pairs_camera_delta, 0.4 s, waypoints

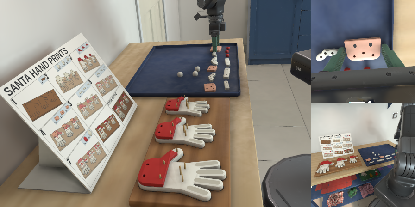R 289 -273 1504, 10 88 46, 28 -47 84, 77. Base. Camera 497, -10 -88 -46

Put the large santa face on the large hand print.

position x=+0 y=+3 z=+1 grip=-4 | base forward=+0 left=+0 turn_left=+0.0
